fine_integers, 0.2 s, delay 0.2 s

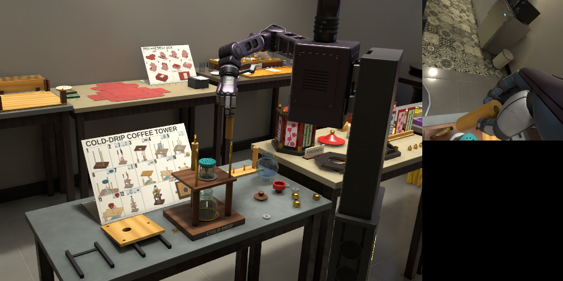R 328 -25 402, 0 0 -100, -34 94 0, 17, tips 13 23 104, 20 53 105, 5 53 105, -8 33 52, -18 32 46. Base. Camera -187 1229 777, 40 -86 -33, -90 -43 3
32846,-2533,40192,5495,-30930,-71,1707,1324,2326,10444,1968,5291,10523,464,5295,10536,-810,3329,5192,-1750,3177,4619,0,0,0

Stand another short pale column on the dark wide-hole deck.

32526,-3451,39889,5483,-30934,-75,258,1387,3196,10259,1939,4934,10460,461,4803,10344,-825,3343,5159,-1717,3178,4599,11,20,0
